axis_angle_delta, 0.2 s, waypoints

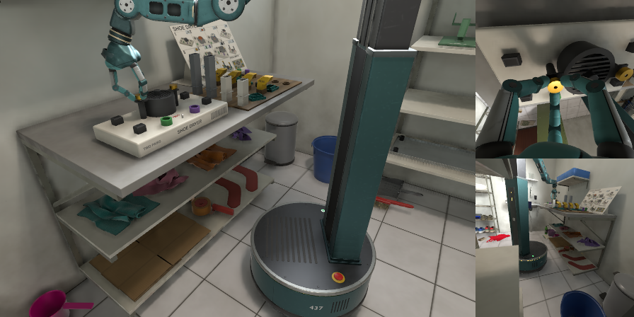R 605 115 928, -19 -9 -98, -87 -45 21, 22, tips 0 -19 151, 17 10 151, -17 10 151. Base. Camera 204 947 1199, 10 -86 -50, -99 -10 -2

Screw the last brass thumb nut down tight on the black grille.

position: 0.1 -0.1 0.2; rotation: -0.56 -0.69 0.47 0.2; gripper: 2.0; thumb: 0.0 -0.1 0.0; index: 0.1 0.0 0.0; middle: -0.1 0.0 0.0
base: 0.0 0.0 0.0
